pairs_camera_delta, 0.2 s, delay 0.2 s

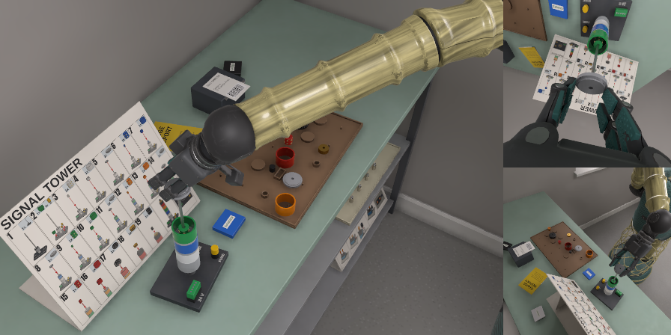R -148 19 1060, -51 31 81, -54 62 -57, 47. Base. Camera 1122, 0 -68 -74

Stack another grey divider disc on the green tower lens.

position x=+0 y=+39 z=+43 grip=-8 | base forward=+0 left=+0 turn_left=+0.0
